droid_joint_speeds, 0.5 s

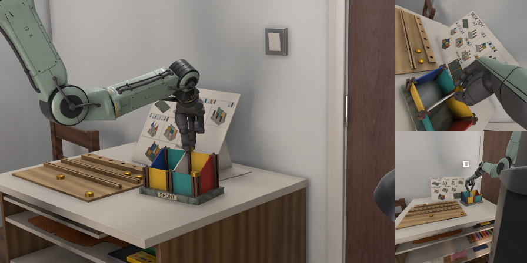R joints -28 17 86 29 -77 -52, 525 363 138, 3 2 -100, 17 98 3, 17, tips 19 38 149, 31 73 150, 8 76 150, -13 49 72. Torso joints 811. Base. Camera 451 -1491 581, 6 98 -21, 100 -6 -4

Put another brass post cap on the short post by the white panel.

[0.00, 0.00, 0.04, -0.01, -0.04, 0.02, 0.98, 0.000, 0.000, 0.000, 0.000, 0.000, 0.000, 0.000, 0.000, 0.000, -0.002, 0.003, -0.007, 0.000, 0.000, 0.000, 0.000]
